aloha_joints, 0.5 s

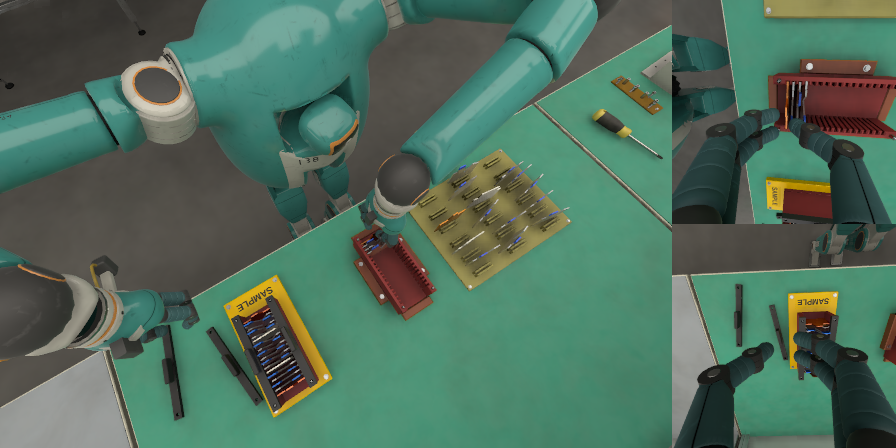R joints 80 104 -53 117 112 -98 -54, 342 -389 236, 0 0 -100, 0 100 0, 21, tips 0 -20 145, 12 18 147, -12 18 147. L joints 123 38 -104 108 -62 61 80, 350 2 112, -9 -1 -100, 100 -4 -8, 10, tips 0 14 145, 12 -13 146, -12 -13 146. Torso joints 481. Base. Camera 500 -175 713, -32 17 -93, 53 85 -3
[2.142, 0.658, -1.819, 1.893, -1.089, 1.070, 1.398, 0.08, 0.000, 0.014, 0.145, 0.012, -0.013, 0.146, -0.012, -0.013, 0.146, 1.390, 1.812, -0.921, 2.034, 1.955, -1.703, -0.935, 0.17, 0.000, -0.020, 0.145, 0.012, 0.018, 0.147, -0.012, 0.018, 0.147, 0.481, 0.000, 0.000, 0.000]

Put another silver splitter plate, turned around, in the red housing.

[2.105, 1.027, -1.843, 2.139, -1.132, 0.959, 1.264, 0.09, 0.000, 0.014, 0.145, 0.012, -0.013, 0.146, -0.012, -0.014, 0.146, 1.395, 1.817, -0.916, 2.039, 1.959, -1.705, -0.933, 0.17, 0.000, -0.020, 0.145, 0.012, 0.019, 0.146, -0.012, 0.019, 0.146, 0.480, 0.000, 0.000, 0.000]
